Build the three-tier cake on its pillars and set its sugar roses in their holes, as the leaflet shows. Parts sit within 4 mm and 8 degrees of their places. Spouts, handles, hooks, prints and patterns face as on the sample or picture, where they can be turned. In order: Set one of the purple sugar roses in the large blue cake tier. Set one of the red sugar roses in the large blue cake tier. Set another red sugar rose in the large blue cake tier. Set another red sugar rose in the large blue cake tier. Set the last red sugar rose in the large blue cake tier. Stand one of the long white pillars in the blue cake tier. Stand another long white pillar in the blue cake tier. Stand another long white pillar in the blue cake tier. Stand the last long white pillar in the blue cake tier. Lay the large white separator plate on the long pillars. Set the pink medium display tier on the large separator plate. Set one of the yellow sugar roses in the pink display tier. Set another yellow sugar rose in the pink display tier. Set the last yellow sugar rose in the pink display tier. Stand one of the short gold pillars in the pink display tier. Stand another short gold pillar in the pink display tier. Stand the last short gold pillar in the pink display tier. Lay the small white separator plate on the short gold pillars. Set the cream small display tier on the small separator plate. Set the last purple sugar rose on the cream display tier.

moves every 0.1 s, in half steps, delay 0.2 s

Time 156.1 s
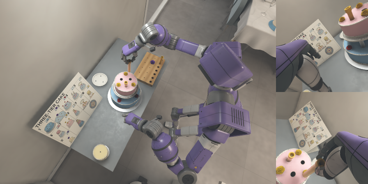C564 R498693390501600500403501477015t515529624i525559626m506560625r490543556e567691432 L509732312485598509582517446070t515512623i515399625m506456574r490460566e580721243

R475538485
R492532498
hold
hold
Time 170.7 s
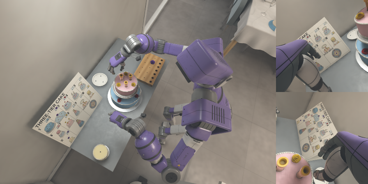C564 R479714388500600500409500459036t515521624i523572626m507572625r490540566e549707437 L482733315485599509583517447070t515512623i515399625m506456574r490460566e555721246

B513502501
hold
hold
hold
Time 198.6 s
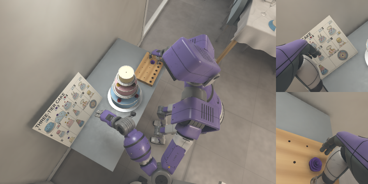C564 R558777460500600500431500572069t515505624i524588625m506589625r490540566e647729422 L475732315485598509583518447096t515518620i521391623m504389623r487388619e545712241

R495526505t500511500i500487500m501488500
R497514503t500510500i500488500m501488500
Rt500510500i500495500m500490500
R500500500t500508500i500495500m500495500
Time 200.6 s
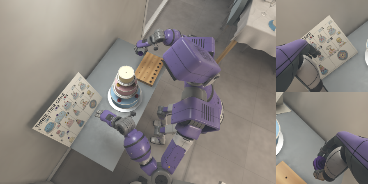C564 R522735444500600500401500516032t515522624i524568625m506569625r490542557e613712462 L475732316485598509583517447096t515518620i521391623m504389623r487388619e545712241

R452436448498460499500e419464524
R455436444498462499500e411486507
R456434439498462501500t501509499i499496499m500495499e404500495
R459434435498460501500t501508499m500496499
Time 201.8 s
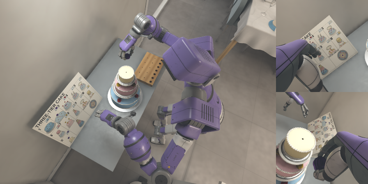C564 R499694400500600500425500434033t515521624i523568625m506569625r490543556e552697455 L475732316485598509583517447096t515518620i521391623m504389623r487388619e545712241

R502470409500472500500e450460464
R504498437498484501500e473484476
R504522470t500509498i500496499e496510493
R503520490t500508499
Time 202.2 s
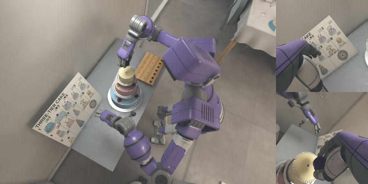C564 R499688381500600500440500420033t515521624i523568625m506569625r490543556e542689447 L475732315485598509583517447096t515518620i521391623m504389623r487388619e545712241

R502508499500500500500
hold
hold
R499514502
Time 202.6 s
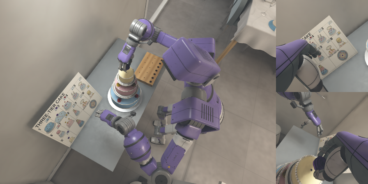C564 R500690380500600500440500420033t515521625i524568625m506569625r490543556e542691447 L475732316485598509583517447096t515518620i521391623m504389623r487388619e545712241

R502526501
R502530501
R502528501
R500530500
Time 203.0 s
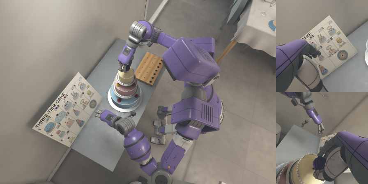C564 R500695380500600500440500420033t515521625i524568625m506569625r490543556e544694448 L475732316485598509583517447096t515518620i521391623m504389623r487388619e545712241

R498530499
R498528499t501509498
R500522500t501510498m500495499
R500512500t501512498i499496500
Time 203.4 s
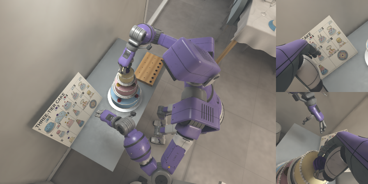C564 R500700380500600500440500420032t515521625i524568625m506569625r490543556e546697449 L475732316485598509583517447096t515518620i521390623m504389623r487388619e545712241

Ri499495499m500494498
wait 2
R500500500t500506499i500498500m500497499
Rt500501500i500501500m500500501
R500498500t500499500i500501500m500501500
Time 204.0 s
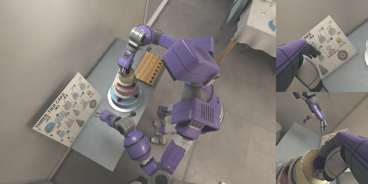C564 R500702380500600500440500420032t515521624i524568625m506569625r490543556e546698449 L475732316485598509583517447096t515518620i521390623m504389623r487388619e545712241

R500494500t500498500i500502500m500502500
R500476500t500498500i500502500m500502500
R501454504t500497500i500503500m500503500
R509444529500506500500t500493500i500509500m500509500r500499504
R517444559500514500500t500495500r500499505
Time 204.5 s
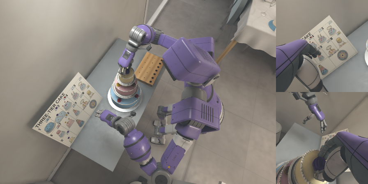C564 R500698380500600500440500420037t515519625i524571625m506572626r490543556e544695449 L475732316485598509583517447096t515518620i521390623m504389623r487388619e545712241

R527460586500520500500r500499505
R531476601500522500500r500499505
R531490608501524498500r500499505
R531494608501524498500r500499504
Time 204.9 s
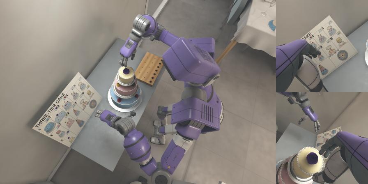C564 R504688394499600500432499427051t515514625i524579625m506580626r490542561e554690458 L475732316485598509583518447096t515518620i521390622m504389623r487388619e545712241

R532498606500524500500
R531500601500522500500
R524502581502514499500
R516502556502508499500
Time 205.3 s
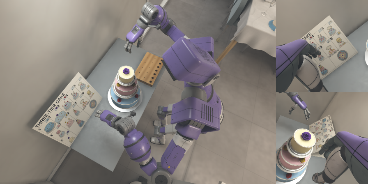C564 R511687418499600499420499440051t515514625i524580625m506581626r490540566e574688469 L475732316485598509583518447096t515518620i521390622m504389623r487388619e545712241

R507502529
hold
R500500500500500500500
hold
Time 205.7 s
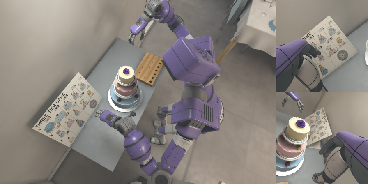C564 R514687428500600500417500445051t515514625i524580625m506581626r490540566e581687471 L475732316485598509583517447096t515518620i521390622m504389623r487388619e545712241

hold
hold
Li501498499
hold
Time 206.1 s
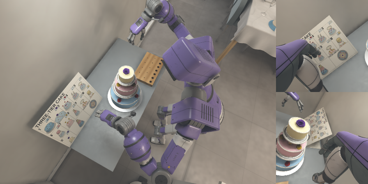C564 R514687428500600500417500445051t515514625i524580625m506581626r490540566e581687471 L475732316485598509583517447096t515518620i521390622m504389623r487388619e545712241

hold
Li500497498
hold
hold
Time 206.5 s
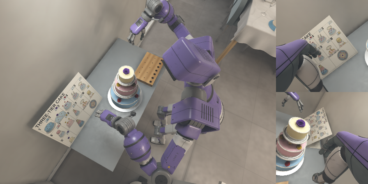C564 R514687428500600500417500445051t515514625i524580625m506581626r490540566e581687471 L475732316485598509583517447096t515518620i521391623m504389623r487388619e545712241

done
